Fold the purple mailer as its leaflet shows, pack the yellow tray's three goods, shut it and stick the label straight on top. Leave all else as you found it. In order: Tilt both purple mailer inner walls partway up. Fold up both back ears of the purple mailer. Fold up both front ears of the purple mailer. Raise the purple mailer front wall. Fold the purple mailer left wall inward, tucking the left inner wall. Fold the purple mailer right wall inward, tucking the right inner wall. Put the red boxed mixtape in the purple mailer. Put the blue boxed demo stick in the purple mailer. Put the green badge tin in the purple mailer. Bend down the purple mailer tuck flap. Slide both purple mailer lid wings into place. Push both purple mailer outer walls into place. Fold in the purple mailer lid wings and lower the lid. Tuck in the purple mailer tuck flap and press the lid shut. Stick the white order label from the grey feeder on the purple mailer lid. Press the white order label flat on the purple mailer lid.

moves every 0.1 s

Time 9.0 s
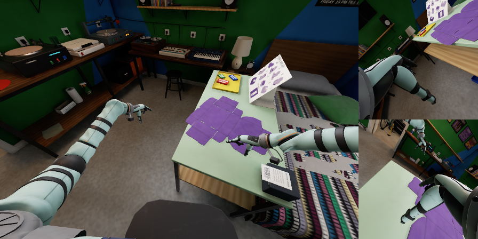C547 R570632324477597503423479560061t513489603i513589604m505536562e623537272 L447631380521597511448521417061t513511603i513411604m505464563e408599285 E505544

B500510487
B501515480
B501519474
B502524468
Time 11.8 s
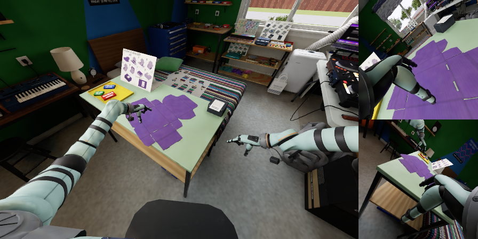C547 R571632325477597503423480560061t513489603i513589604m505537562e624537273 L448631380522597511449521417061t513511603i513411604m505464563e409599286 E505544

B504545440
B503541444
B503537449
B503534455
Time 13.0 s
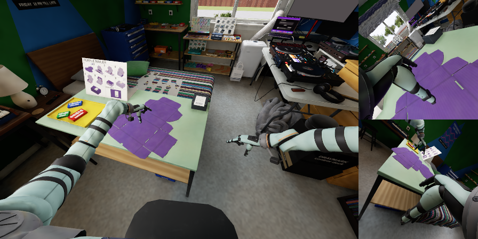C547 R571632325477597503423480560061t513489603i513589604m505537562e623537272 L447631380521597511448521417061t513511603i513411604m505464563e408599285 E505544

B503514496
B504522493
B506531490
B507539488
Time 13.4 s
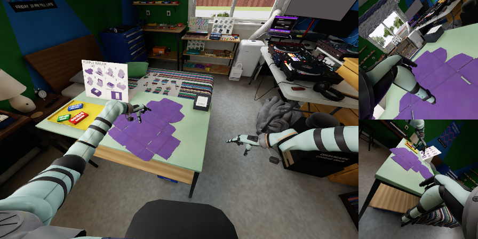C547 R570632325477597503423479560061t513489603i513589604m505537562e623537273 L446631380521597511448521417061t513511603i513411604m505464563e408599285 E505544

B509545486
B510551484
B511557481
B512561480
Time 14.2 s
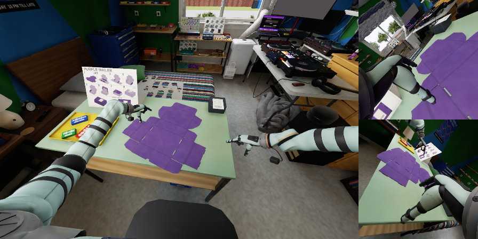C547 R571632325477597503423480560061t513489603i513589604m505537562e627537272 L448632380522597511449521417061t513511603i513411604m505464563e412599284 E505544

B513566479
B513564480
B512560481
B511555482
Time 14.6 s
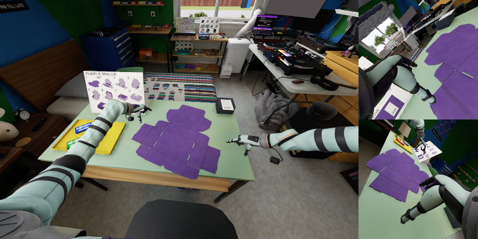C547 R571632325477597503423480560061t513489603i513589604m505537562e624537272 L448631380522597511449521417061t513511603i513411604m505464563e409599286 E505544

B510549484
B508542486
B507535488
B505528491
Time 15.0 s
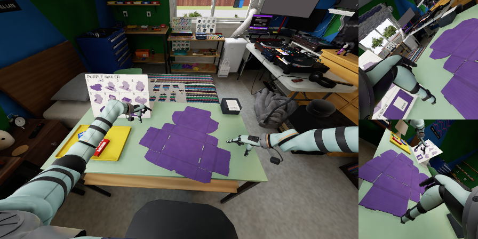C547 R571632324477597503423480560061t513489603i513589604m505537562e626537272 L448632379522597511449521417061t513511603i513411604m505464563e410599284 E505544

B503519494
B502510497
hold
hold
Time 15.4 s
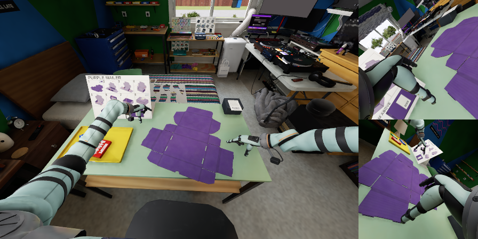C547 R571632324477597503423480560061t513489603i513589604m505537562e625537272 L448632379522597511449521417061t513511603i513411604m505464563e409599285 E505544

hold
hold
hold
hold
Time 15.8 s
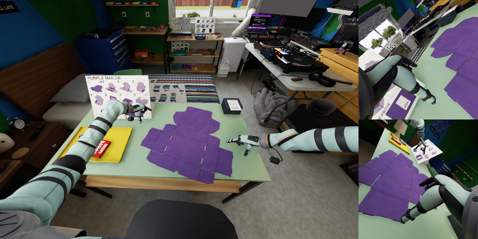C547 R571632325477597503423480560061t513489603i513589604m505537562e623537272 L447631380521597511449521417061t513511603i513411604m505464563e408599285 E505544

hold
hold
hold
E503505
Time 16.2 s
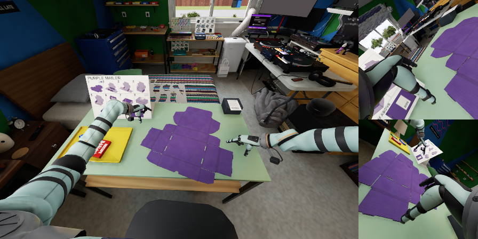C547 R571632325477597503423480560061t513489603i513589604m505537562e623537272 L448631380521597511448521417061t513511603i513411604m505464563e408599286 E505544

E512518
E520531
E521531
hold
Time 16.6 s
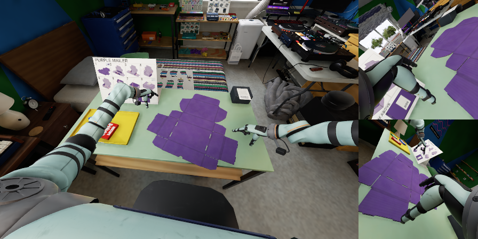C553 R578630321477597505427480566061t513489603i513589604m505537562e626535264 L459629385522597510442521421061t513511603i513411604m505464563e412597294 E509551

hold
hold
hold
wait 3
B497498503
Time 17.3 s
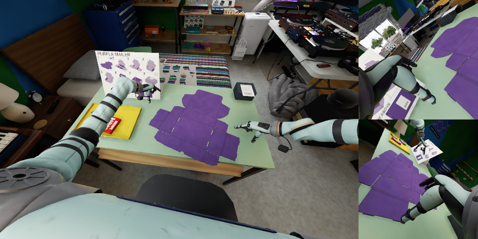C555 R579629320477597505428480567061t513489603i513589604m505537562e626535263 L461629386522597509441521422061t513511603i513411604m505464563e413597295 E510552

B488492511
B479486518
B479486518
B487492511
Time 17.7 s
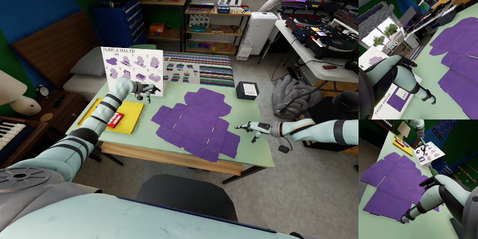C555 R579629319477597506428479567061t513489603i513589604m505537562e627534262 L461629385522597510441521422061t513511603i513411604m505464563e413597295 E510552

hold
hold
hold
hold
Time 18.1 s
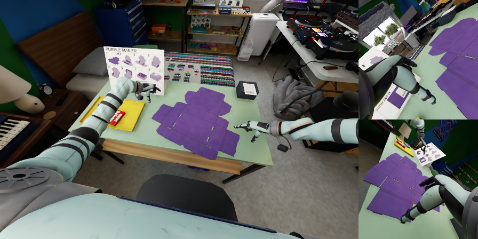C555 R579630320477597505428480567061t513489603i513589604m505537562e626535263 L461630386522597509441521422061t513511603i513411604m505464563e414597295 E510552

hold
hold
hold
hold
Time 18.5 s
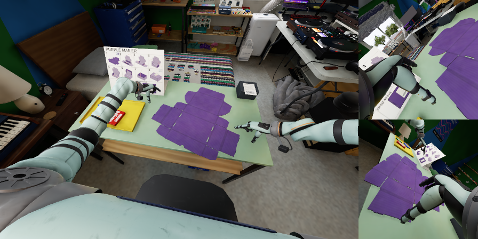C554 R579629320477597506428479567061t513489603i513589604m505537562e626535264 L461628386522597510441521422061t513511603i513411604m505464563e413597296 E510552

hold
R499512502499500499500t500502500i500499500 L500513502499500501500t500498500i500501500
R499525502499500498500t500507501i500493501 L500525502t500493501i500507501
R499529502499499498500t500510499i499488496 L501529501498500502500t500490499i499512496
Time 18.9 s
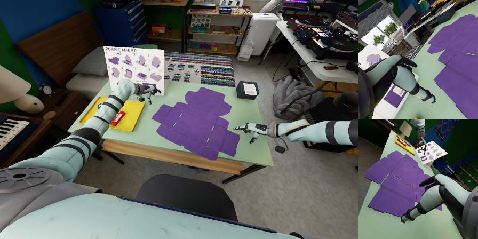C555 R579635321478598504428481567057t513492604i513587604m505537562e626539265 L461635386522597508441520422057t513508604i513413604m505464563e416598296 E510552

R499529502499499498500t500512494i499485489 L501529501t500488494i500515489
R499529502499500498500t500514487i500487487 L501529502499499502500t500486487i500513487
R499528502499500498500t500511488i501492490 L501529502498499502500t500489488i500508490
R498525503499500498500t499505493i500497496 L501527502498500502500t500495493i500503496
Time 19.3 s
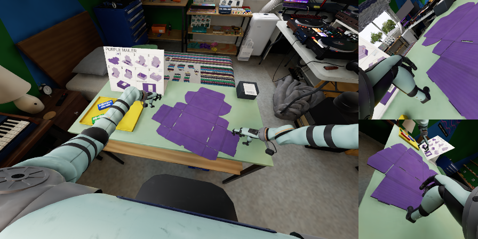C555 R579647322480598502427484567034t513506597i513570594m505537562e623549270 L462647387519598506441516421034t513494597i513430594m505464563e422599298 E510552

R498522502t500503497i500499499 L500523502t500497497i500501499
R499515501500500499500i500499500 L500515500500500501500i500501500
R500508499t500505499i500496499m500500498 L500508498t500495499i501504499m500500498
R499505498t500499500i500499499m499500500 L500505498t499501500i500501499m501500500
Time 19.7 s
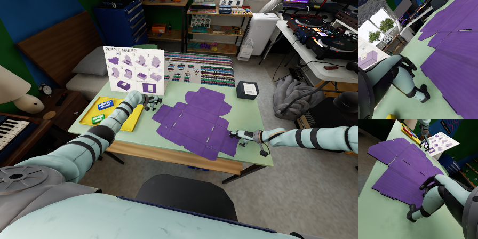C555 R578656323482598501427486566029t513510591i513568592m505537562e621556272 L462656388518598504441514421029t513490591i513432592m505464562e426599299 E510552

R499505499t500500499i500501500m500500501 L500504499t500500499i500499500m500500501
R499505500m500500501 L500505499t500501499m500500501
R499505500 L500505499
L500503498
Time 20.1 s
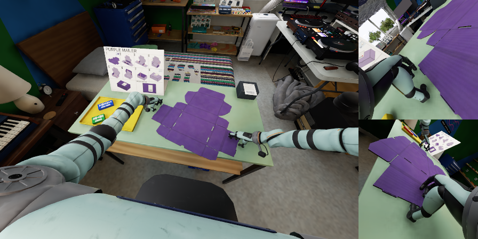C554 R578659323482598501427486566028t513511590i513568591m505537562e620558273 L462659389518598504441514421028t513489590i513432591m505464563e428599301 E510552

hold
hold
R496502502 L503503497
R493502503 L507503495t500501501
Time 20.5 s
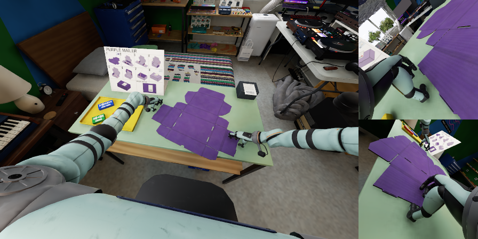C554 R578659324483598501427487567028t513511590i513568591m505537562e620558274 L462659389517598504441514421028t513488590i513432591m505464563e428599301 E510552

R492502504 L509503494500501500500t501502501
R492502504 L507503494500502499500
R495502503 L503503491500503499500
R498502503500500501500t499500500 L500503487500504499500t505503501
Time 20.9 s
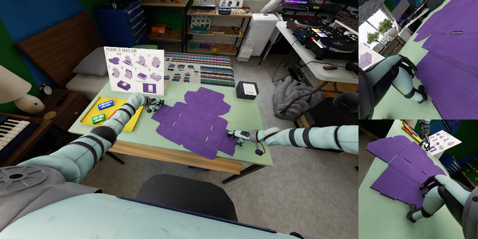C554 R576659325483599500427487567029t513510591i513568591m505537562e619558275 L465659386517599504438513423027t508488590i513432591m505464563e428600300 E510552

R500503505500501501500 L498503483500505499500t507503501
R502503506t498501500 L497503480500506499500t509503501
R503503506501502501500 L497504479500506499500t511503500
R503503507t497502500 L498504478499506499500
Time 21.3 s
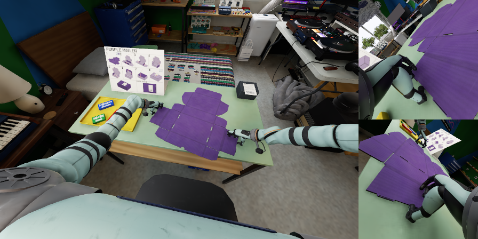C554 R578659327483599500428487568030t515509591i513568591m505537562e618558276 L463659379517598503431514428028t507489590i513432591m505464563e423603294 E510552

R503503507501502501500 L498504476499507499500t512502500
R503503507501502501500t496503500 L499504476500507499500t513502500
R503503507501502501500 L499504475500507499500
R501503507501502501500t497504499 L499504475499508499500t513502500
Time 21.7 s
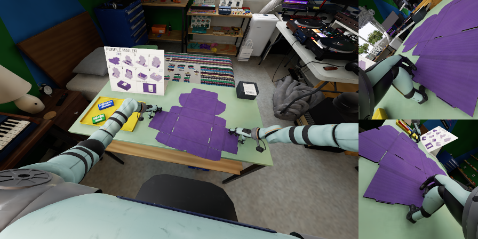C554 R579659329483599501430487570030t513509591i513568591m505537562e618559277 L461659371517599501425514436029t509489591i513432591m505464563e417606288 E510552

R501503507501503501500t498504499 L500504476499507498500
R500503507 L501504476499507498500t512501499
R499503507501502501500t500504499 L500504477499507499500t512501499
R498503506501502501500t501503499 L501504478499506499500t512500499
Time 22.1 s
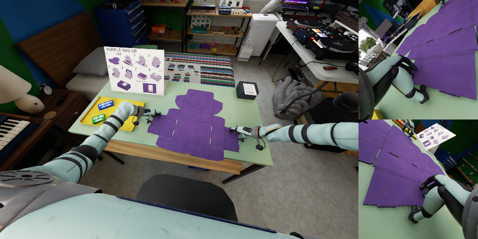C554 R581659332483599502432487573029t509511591i513568591m505537562e617559277 L459659361517599498417513446029t512490591i513432591m505464563e412607283 E510552

R498503506500502501500t502503499 L502504480499505499500
R497501505t504503500 L502503483499504498500
R496495503t505503500 L504496489
R494487502t506503500 L505489494
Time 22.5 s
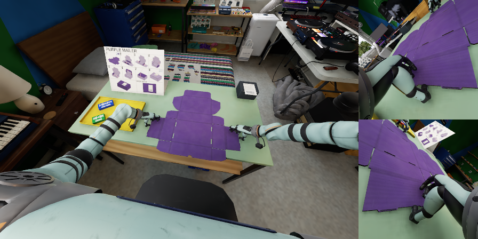C554 R582659334483599502434488574028t508511590i513568591m505537562e617559278 L458659355517599496413513452030t515490591i513432591m505464563e408607279 E510552

R492481501 L507483497t508498498
R490480500501501501500t509504498 L508480496t507496497
R488481500t510505498 L510481496t506495497
R486483501t511505498 L512484496t506495497
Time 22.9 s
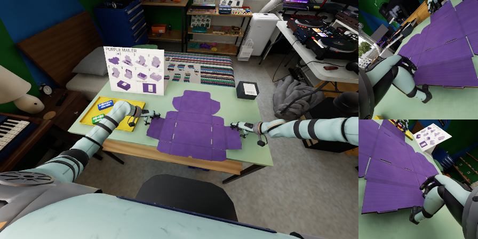C554 R580651334483599503434487574029t508510591i513568591m505537562e618552276 L460651354517598496413513452031t517491591i513432591m505464563e405605279 E510552

R484486501t511504498 L515486497t505495497
R482488502t511504498 L517488497
R480491502t511503498 L518491496
R484495501t510501499 L515495497t502499499
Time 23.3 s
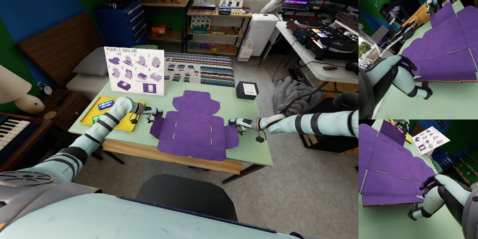C554 R576645335483599503434487574025t512515589i513568591m505537562e618547278 L465645354517598496413513452027t520487590i513432591m505464563e405604281 E510552

R500504498t508498500 L499503500t500501499
R516511495t506496501 L483511502t498502500
R524514493t505494501 L475513503501500500500t496502500
R525512494t504494501 L475511503t496502500
